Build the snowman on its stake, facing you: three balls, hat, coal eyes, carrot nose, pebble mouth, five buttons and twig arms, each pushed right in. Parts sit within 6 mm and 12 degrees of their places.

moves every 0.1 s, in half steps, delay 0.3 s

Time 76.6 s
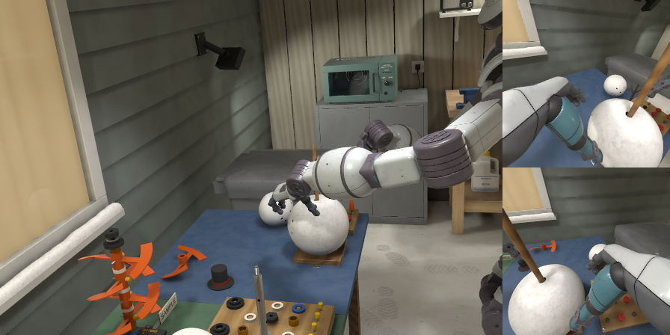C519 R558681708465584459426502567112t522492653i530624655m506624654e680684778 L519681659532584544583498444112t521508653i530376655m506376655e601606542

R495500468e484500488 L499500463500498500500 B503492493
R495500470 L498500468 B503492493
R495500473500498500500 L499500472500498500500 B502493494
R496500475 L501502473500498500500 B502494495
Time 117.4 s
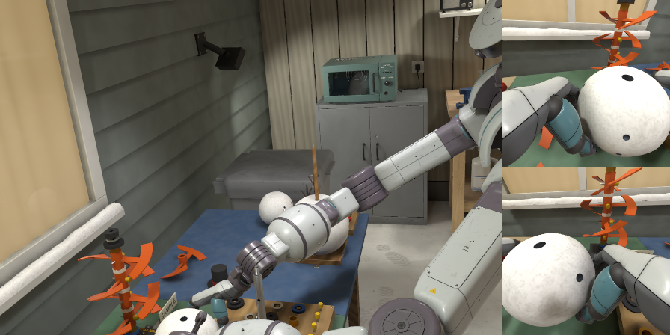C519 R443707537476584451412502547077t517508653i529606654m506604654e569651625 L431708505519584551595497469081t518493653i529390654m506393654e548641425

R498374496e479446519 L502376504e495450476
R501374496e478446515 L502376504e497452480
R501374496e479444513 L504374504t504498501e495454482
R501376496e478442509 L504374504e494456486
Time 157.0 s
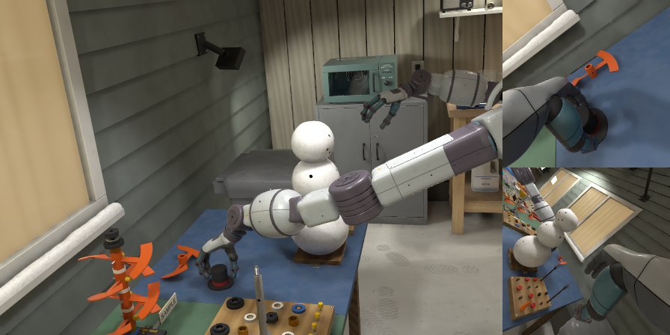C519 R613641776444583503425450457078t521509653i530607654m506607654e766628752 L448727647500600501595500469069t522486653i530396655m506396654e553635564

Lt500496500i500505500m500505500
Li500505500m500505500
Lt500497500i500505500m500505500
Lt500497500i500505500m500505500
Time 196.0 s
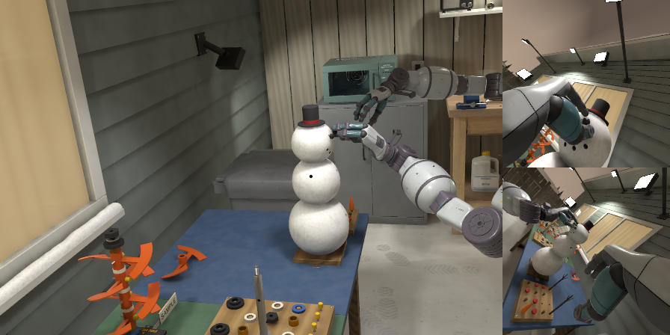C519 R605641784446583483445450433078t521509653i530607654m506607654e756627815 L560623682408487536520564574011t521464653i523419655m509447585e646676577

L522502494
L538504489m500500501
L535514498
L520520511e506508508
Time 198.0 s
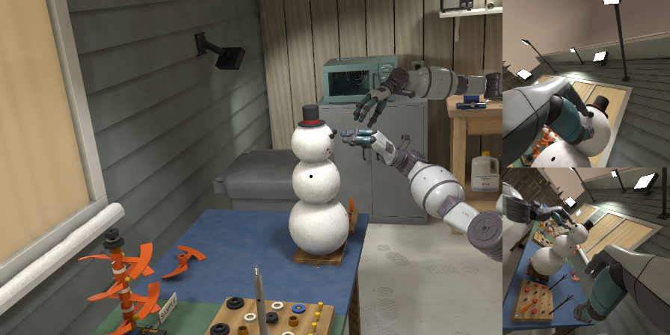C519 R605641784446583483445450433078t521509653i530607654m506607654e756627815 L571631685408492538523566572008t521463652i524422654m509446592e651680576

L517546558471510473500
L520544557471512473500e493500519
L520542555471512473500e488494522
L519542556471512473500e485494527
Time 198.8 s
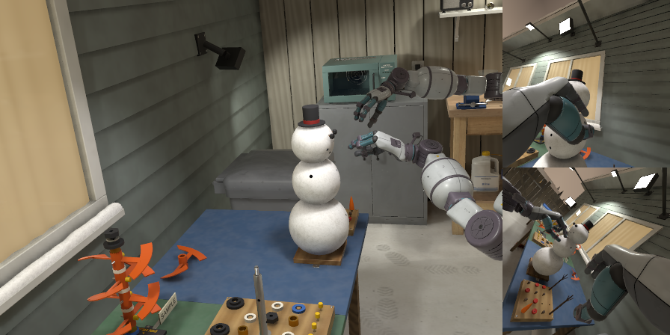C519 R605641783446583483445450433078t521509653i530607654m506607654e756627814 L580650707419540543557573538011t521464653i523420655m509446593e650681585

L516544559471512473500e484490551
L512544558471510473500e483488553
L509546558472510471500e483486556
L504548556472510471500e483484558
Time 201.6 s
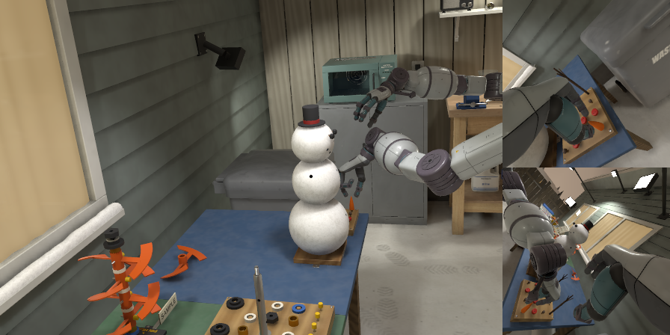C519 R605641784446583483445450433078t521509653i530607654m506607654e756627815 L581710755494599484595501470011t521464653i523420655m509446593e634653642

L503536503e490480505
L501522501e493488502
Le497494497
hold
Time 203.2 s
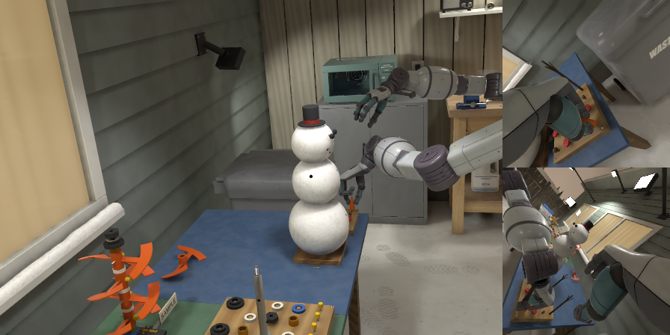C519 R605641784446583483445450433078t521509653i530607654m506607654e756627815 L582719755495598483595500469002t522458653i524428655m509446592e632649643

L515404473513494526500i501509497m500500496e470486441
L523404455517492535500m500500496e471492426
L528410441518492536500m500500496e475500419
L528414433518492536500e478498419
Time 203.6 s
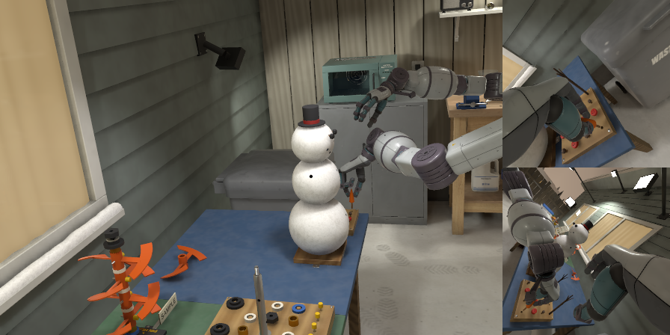C519 R605641784446583483445450433078t521509653i530607654m506607654e756627815 L582705754489599487595507470000t522458653i525428655m509446587e627646636

L525418430518492536500m500500496e482496423
L522422427517492535500e484496427
L519424424517492535500e487494427
L515430420517492535500m500498498e488494428
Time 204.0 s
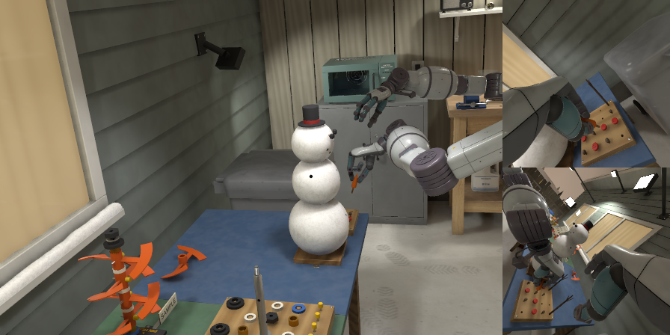C519 R605641784446583483445450433078t521509653i530607654m506607654e756627814 L587687743465594499591534478000t521458653i524428655m509446582e622646620

L512432418518492536500e491490425
L507438413518492536500e492490424
L503440409518492536500e494488422
L497442407518492536500e496488422
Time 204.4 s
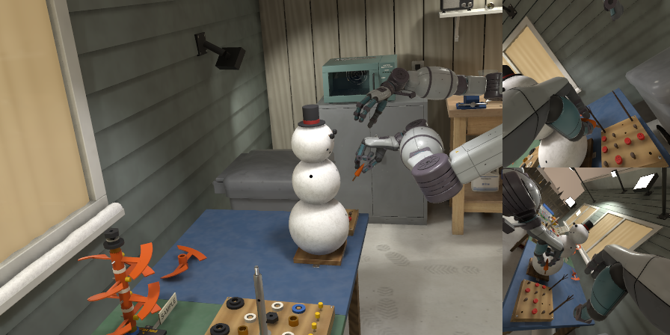C519 R605641784446583483445450433078t521509653i530607654m506607654e756627815 L589671728443582509581558488001t521458653i524428655m509445579e620644605

L496442405518490536500e499486422
L496444405519490538500e513504419
L497446407519492538500e534538414
L494448407518492536500e554566411
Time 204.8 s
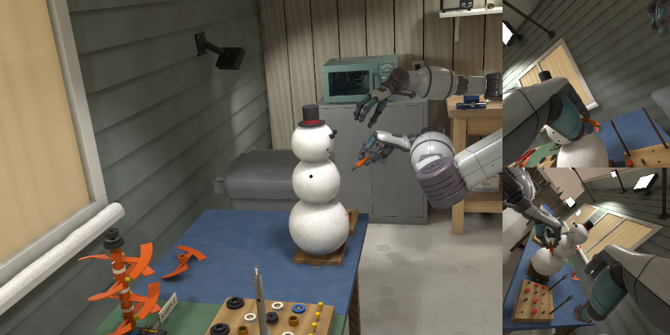C519 R605641784446583483445450433078t521509653i530607654m506607654e756627815 L589657710424563515564577501001t521458653i524428655m509444578e619642588

L494446407518490536500e565574413
L493444405518490539500e558554418
L493446405520492540500e539518421
L486448410518492539500e521490429
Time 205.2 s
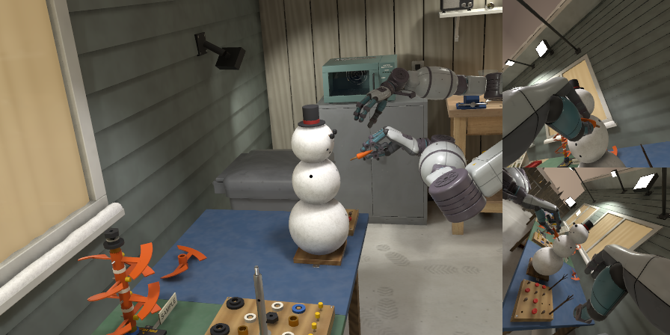C519 R605641784446583483445450433078t521509653i530607654m506607654e756627814 L587645692411542518544589515001t521458653i524428655m509444578e628652571

L475448421518492536500e511476442
L460466454512494525500e503480470
L454488487e496488496
L462498508502498504500e492496509
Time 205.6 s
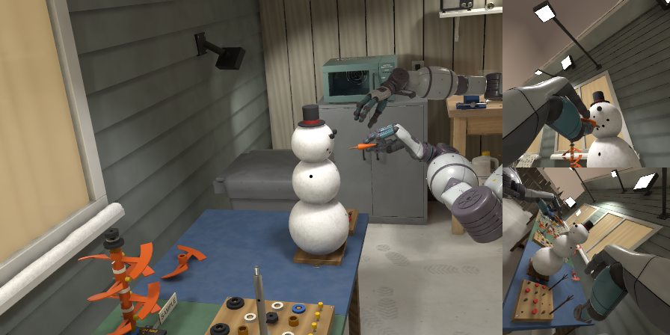C519 R605640784446583483445450433078t521509653i530607654m506607654e756627815 L585633674403515517520594528001t521458653i524428655m509444578e633652556

L473500508
L487500505
L494500500
hold
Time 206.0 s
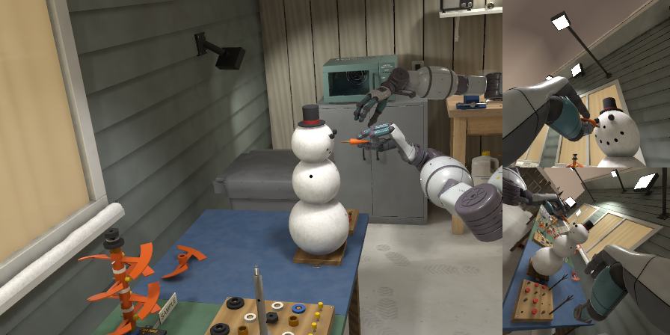C519 R605641784446583483445450433078t521509653i530607654m506607654e756627814 L577629671401506515511594533001t521458653i524428655m509444578e632650556

hold
hold
hold
hold
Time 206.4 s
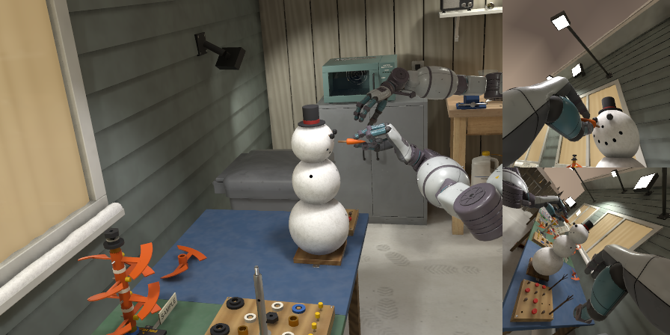C519 R605641784446583483445450433078t521509653i530607654m506607654e756627814 L576629671401506515511594533001t521458653i524428655m509444578e632650557

L489498503501504501500
L478496506500508503500
L472496506500508503500
L473498508
L476500508e490492507
L478500509
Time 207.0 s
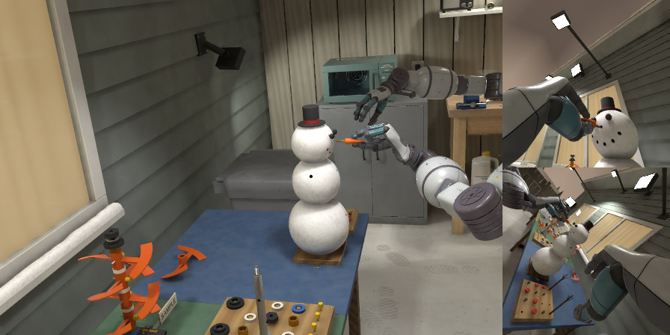C519 R605641784446583483445450433078t521509653i530607654m506607654e756627814 L573629672402505518511594532001t521458653i524428655m509444578e632649556

L476500508
L478500509t502493498i501506498
L485500505t500498499i500502499
Lt500501500i500499500
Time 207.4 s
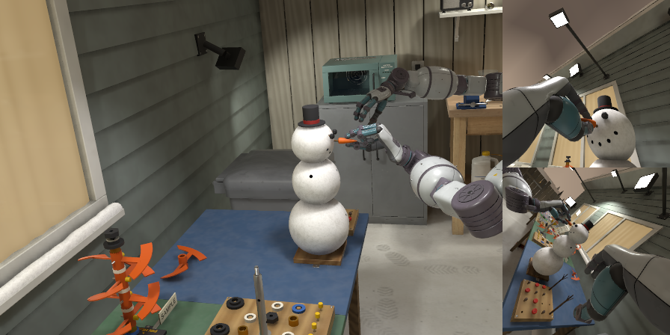C519 R605641784446583483445450433078t521509653i530607654m506607654e756627815 L568629674402505519511594533001t521458653i524428655m509444578e630648557

hold
Lt500501500i500499500
Lt500501500i500499500
Lt500503500i499497500
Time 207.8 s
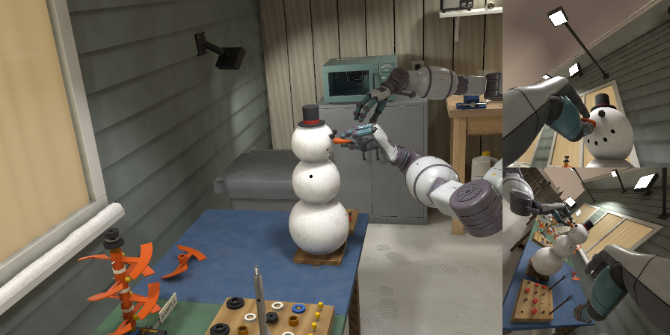C519 R605641784446583483445450433078t521509653i530607654m506607654e756627815 L566629674402505519511594533003t521459653i524427655m509444578e630648558

Lt500505500i499495500m500502503
Lt500504500i499495500m500501505
Lt500502500m500501510
Li500498500
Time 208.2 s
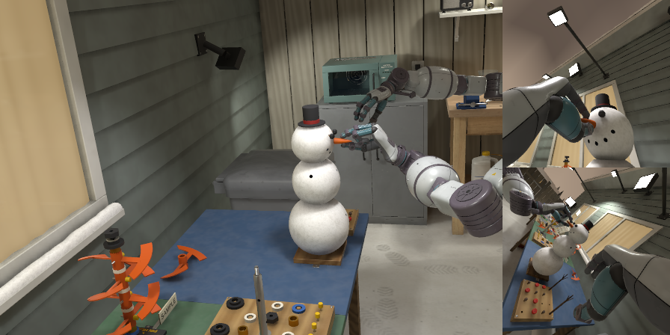C519 R605641784446583483445450433078t521509653i530607654m506607654e756627815 L566629674402505519511594533006t521461653i524425655m509444578e630648558

L500502500m500500504
Lm499500503
Lm499500503
L500502500
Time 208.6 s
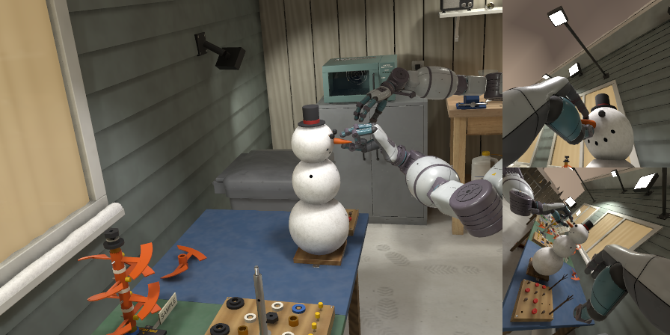C519 R605641784446583483445450433078t521509653i530607654m506607654e756627815 L566629674402505519511594533010t521464653i523421655m509446588e630648558

Lm500500503
hold
hold
L531500491
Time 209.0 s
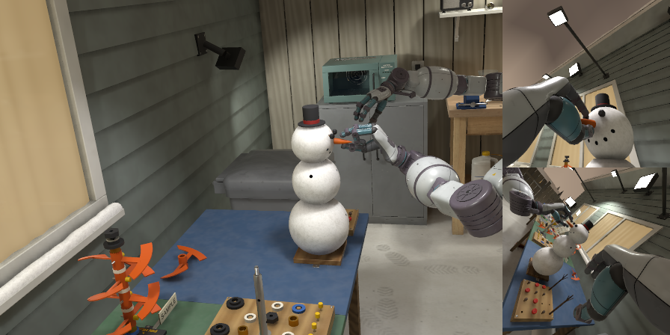C519 R605641784446583483445450433078t521509653i530607654m506607654e756627815 L566629674402505519511594533011t521464653i523420655m508446591e630648558

L563502483499500499500e513504477
L582510486496504496500e516504471
L575516499488508492500e513502477
L549534524480512486500e507500487
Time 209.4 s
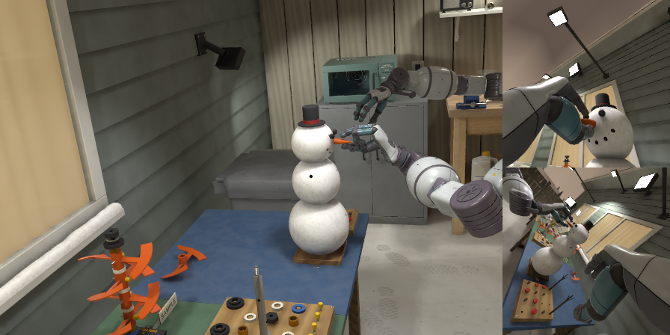C519 R605641784446583483445450433078t521509653i530607654m506607654e756627815 L569629673402505519511594533010t521464653i523420655m508446592e632649556

L521544545474516484500e497494497
L506548558473518482500e492490506
L503550561471518481500e490488507
L505546559471520478500e488486510
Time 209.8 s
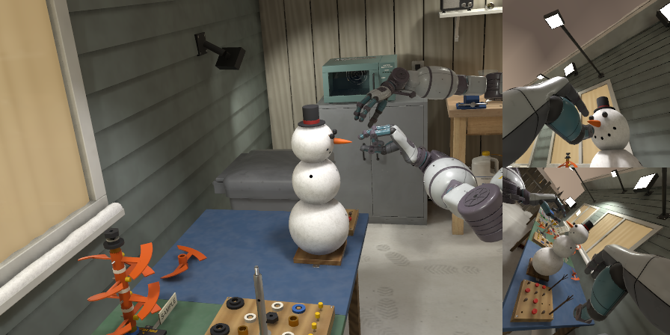C519 R605641783446583483445450433078t521509653i530607654m506607654e756627814 L582634675404514524519596522010t521464653i523420655m508446592e633649553

L505546559471520478500e485484510
L506550558471520478500e482484513
L503546561470520480500e479480519
L503548561471520478500e479478522
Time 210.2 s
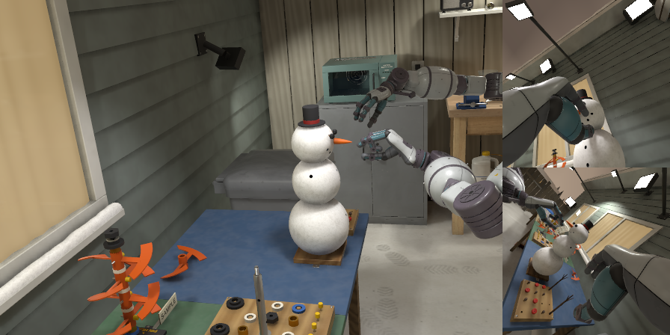C519 R605641784446583483445450433078t521509653i530607654m506607654e756627814 L583645687410532531533594500010t521464653i523420655m508446593e631647555

L505548562471520478500e477476528
L503548561471520478500e475474532
L503548561471520478500e473474535
L502548562471520478500e471472539
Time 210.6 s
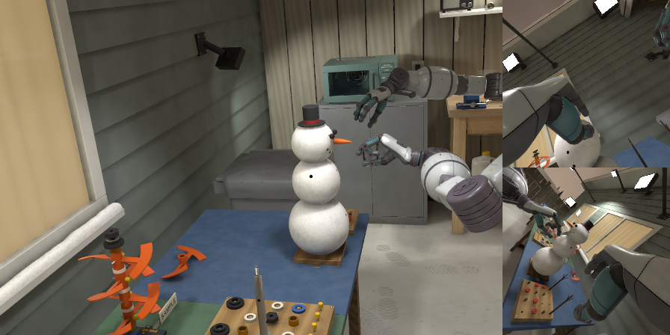C519 R605641784446583483445450433078t521509653i530607654m506607654e756627815 L585656699420550534544586477010t521464653i523420655m508446593e626643560

L500550561471520478500e471468542
L497550558471520478500e473464546
L496552557471518478500e473462549
L492554555471518478500e472462553
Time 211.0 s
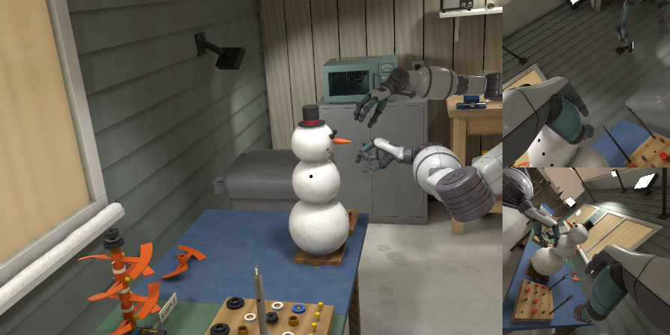C519 R605641784446583483445450433078t521509653i530607654m506607654e756627815 L586667712433567531551573454010t521464653i523420655m508446593e621638568

L490554554473520480500e472458556
L487558551471520478500
L486556550471520478500
L484560549471518478500
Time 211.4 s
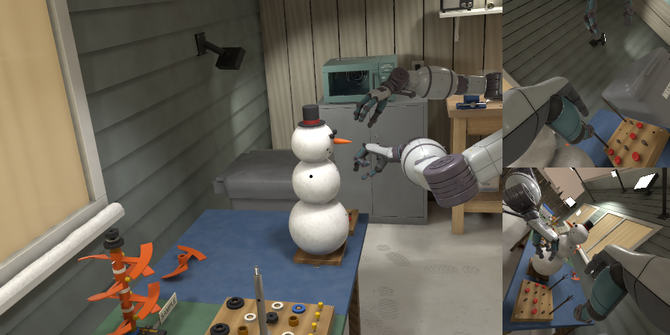C519 R605641784446583483445450433078t521509653i530607654m506607654e756627814 L585678723447581523553554434010t521464653i523420655m508446593e616631579

L484564546473518480500e479454574
L480562544473518480500
L479564543471518481500
L479568543471518478500
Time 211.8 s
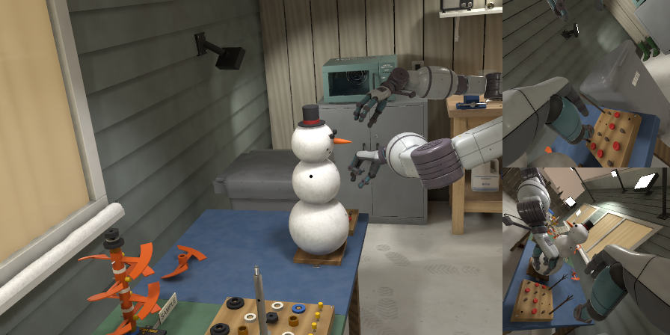C519 R605641784446583483445450433078t521509653i530607654m506607654e756627815 L583691732461591512549532419010t521464653i523420655m508446593e611622593

L480572542474518481500
L485564527483512486500e506490572
L493552513e508508541
L499536501497502497500e505514515
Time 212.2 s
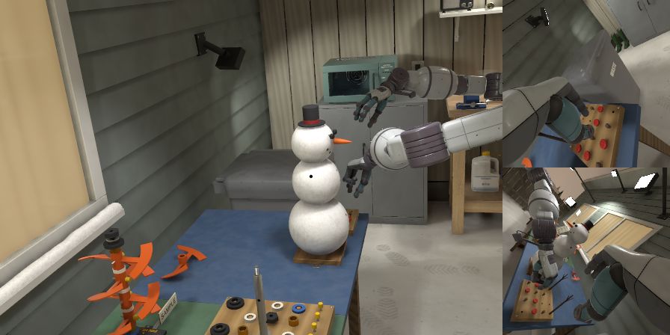C519 R605641784446583483445450433078t521509653i530607654m506607654e756627815 L580705740475597497541508409010t521464653i523420655m508446593e610615612

L501524499e503514508
L500514500
hold
hold
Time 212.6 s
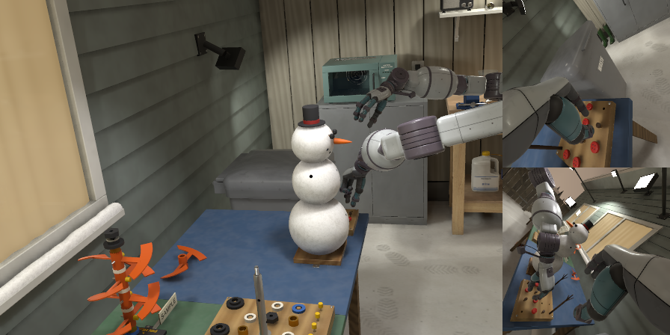C519 R605641784446583483445450433078t521509653i530607654m506607654e756627815 L578715743479597492537500407010t521464653i523420655m508446593e611617618

hold
hold
hold
hold
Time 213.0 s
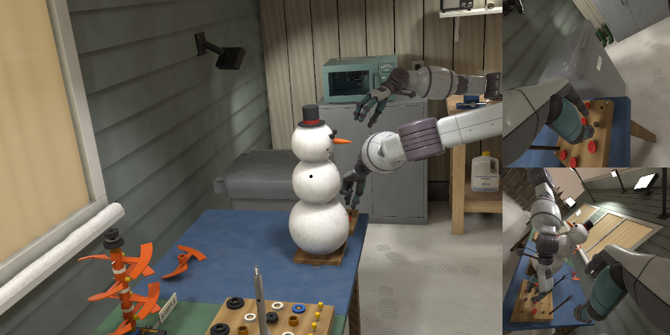C519 R605641784446583483445450433078t521509653i530607654m506607654e756627814 L578716743479597492537500407010t521464653i523420655m508446593e611617618

hold
L499522499
L497542497500498500500
L500552497
L499538499
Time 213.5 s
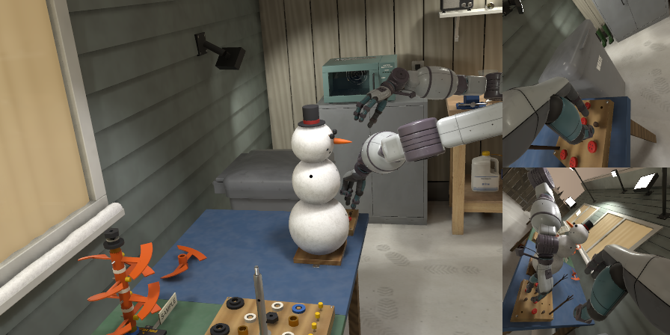C519 R605641784446583483445450433078t521509653i530607654m506607654e756627814 L578717743479597492537500407010t521464653i523420655m508446593e612618618

L500522500
hold
hold
Lt500499500i500501500
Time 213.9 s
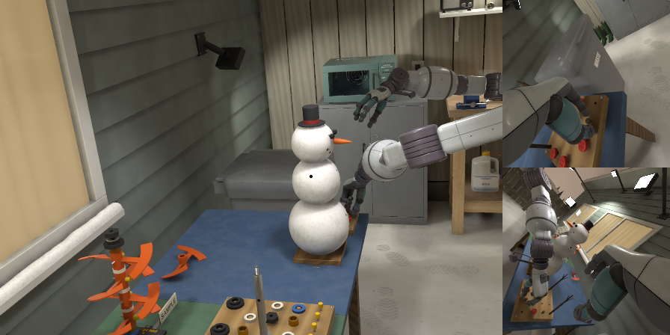C519 R605641784446583483445450433078t521509653i530607654m506607654e756627815 L578725742479597491538500408010t521464653i523420655m508446593e613624619

Lt500495500i500505500
hold
Lt500496500i500505500
Lt500496500i500505500
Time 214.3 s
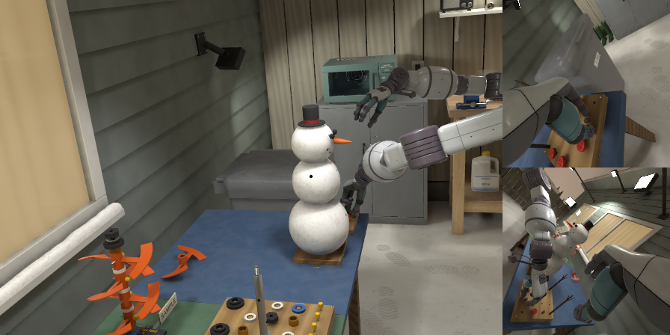C519 R605641784446583483445450433078t521509653i530607654m506607654e756627814 L578725743479597492538500407009t521463653i524421655m508446593e613624619

Lt500496500i500505500
Lt500496500i501505500
Lt500498499i500503499
Lt501495498i501506497m500500498
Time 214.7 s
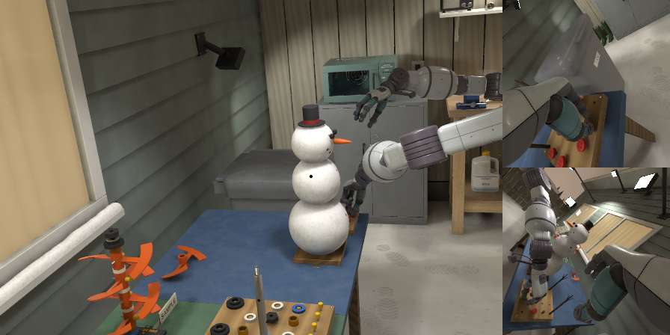C519 R605641784446583483445450433078t521509653i530607654m506607654e756627814 L578725743479597492538500407001t521458653i524427655m508446593e613624619

Lt501491497i501509496m500501496
L500496500
L500468500m500500496e493474496
L501438499500502503500i501508498m500500496e486454489
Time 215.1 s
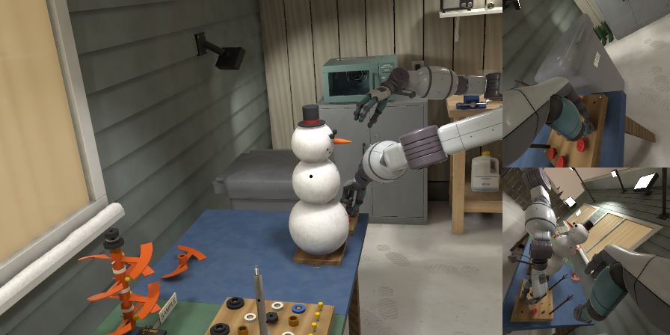C519 R605641784446583483445450433078t521509653i530607654m506607654e756627814 L578725743479597492538500407000t521457653i524428654m508446591e613624619

L504418496496508513500m500500496
L511426488491514524500m500500496
L519428480490518531500
L520430470488518533500m500500496e486448468
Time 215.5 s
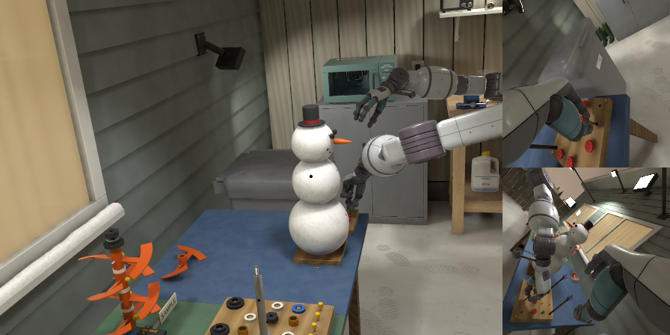C519 R605641784446583483445450433078t521509653i530607654m506607654e756627814 L578715742475597492536501407000t521457653i524428655m509446586e611617617

L524434463488518533500e488446466
L524436460488518533500m500500497e491448466
L523438455488518533500m500499498e492452462
L521440454488518533500e493454461
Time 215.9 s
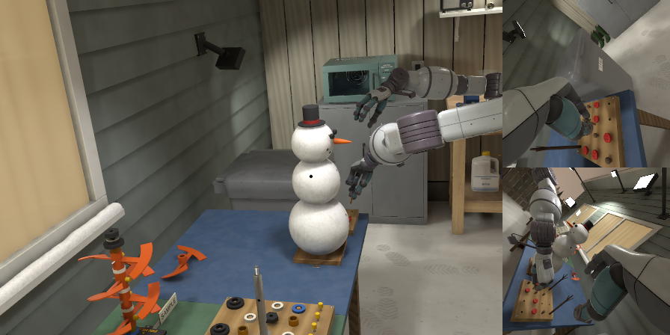C519 R605641784446583483445450433078t521509653i530607654m506607654e756627814 L581701737453588490524501403000t521457653i524428655m509446582e609607611

L518444451488518533500t502492498m500498498e495454459
L514444450488518533500e497454459
L508448447488518533500e499456455
L505450445490518531500e499460452
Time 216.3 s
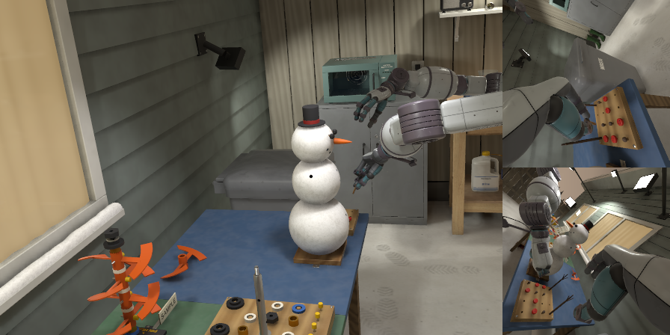C519 R605641784446583483445450433078t521509653i530607654m506607654e756627814 L585688727433573491511498401000t521457653i524428655m509445579e607598603

L501452441490518531500e500460448
L498454438488518533500e504462443
L495454435488518533500e508464439
L494458434488518533500e510466437
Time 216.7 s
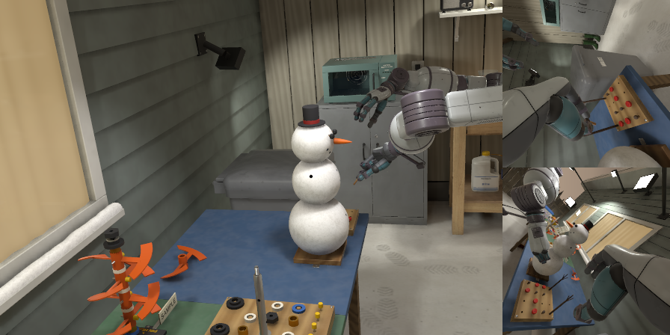C519 R605641784446583483445450433078t521509653i530607654m506607654e756628815 L585677716417556497499492400001t521457653i524428655m509444578e607590593

L492462432490518534500e511472433
L490460432490518534500e515472429
L488458431490518534500e520484417
L487460430488518533500e527506402
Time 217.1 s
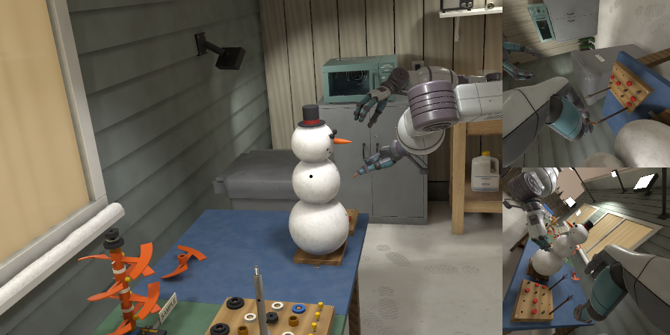C519 R605641783446583483445450433078t521509653i530607654m506607654e756628815 L584667704406535505488483402001t521457653i524428655m509444578e609583579

L488462428490518531500e534522394
L487458430491518533500e541526387
L487458430490518534500e545518394
L487462430490518534500e552520392
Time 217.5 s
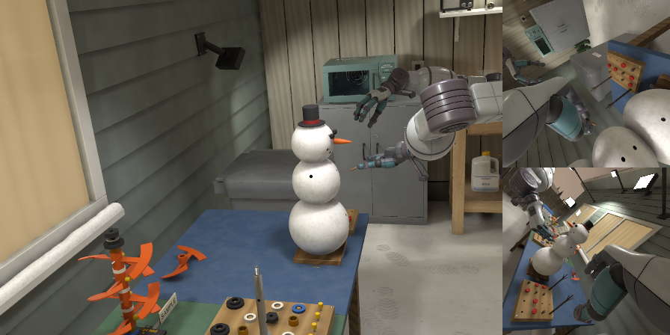C519 R605641784446583483445450433078t521509653i530607654m506607654e756627814 L581657690402514516481472406001t521457653i524428655m509444578e614583560

L485458431490518534500e561522392
L482460431490518534500e564518398
L474460434491518533500e561508409
L463462443492518531500e554504425
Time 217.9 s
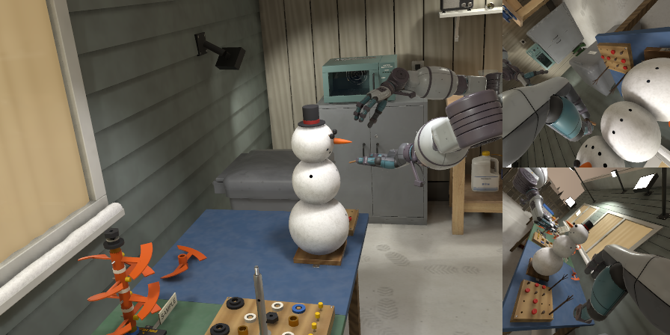C519 R605640784446582483445450433078t521509653i530607654m506607654e756627814 L579648677404493528477461411001t521457653i524428655m509444578e624587538

L455476469494512521500e530502460
L453488494e505502494
L463496510500502503500e492500512
L475500509e492500509
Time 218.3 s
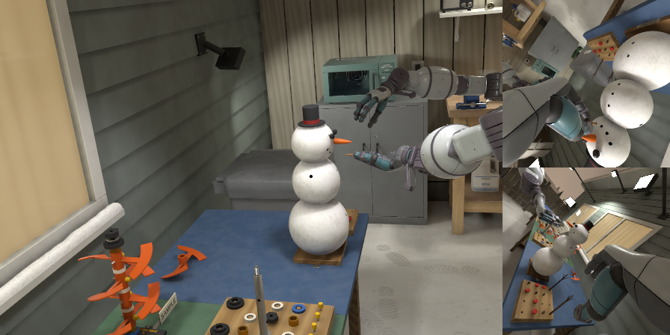C519 R605640783446583483445450433078t521509653i530607654m506607654e756627814 L572640666411476540476451416001t521457653i524428655m509444578e634588523

L487502502e495502506
L494500500e497502503
Le500498500
hold
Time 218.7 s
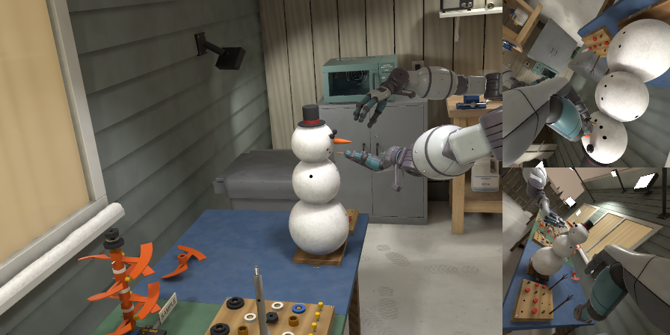C519 R605641784447583483445450433078t521509653i530607654m506607654e756627815 L567640668412475541476451417000t521457653i524428655m509444578e633588525

hold
hold
hold
L497498500
